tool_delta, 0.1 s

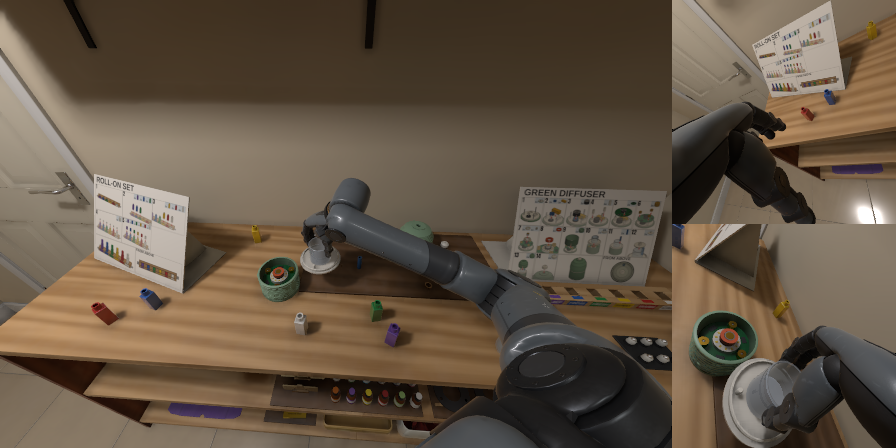R -48 456 477, 2 100 -1, -70 2 72, 54, tips 17 10 124, 27 80 125, 6 81 125, -14 43 56. L -547 321 72, -1 100 -1, 43 -1 -90, 96, tips 17 13 122, 29 -106 123, 6 -107 125, -18 -107 121. Base. Head -25 38. Camera 612, 0 62 79, 100 0 0

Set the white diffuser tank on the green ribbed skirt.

R541536500499501483485t502520498i499490499m500490498r500500500 L500500500500500500500 B500500500 E501500
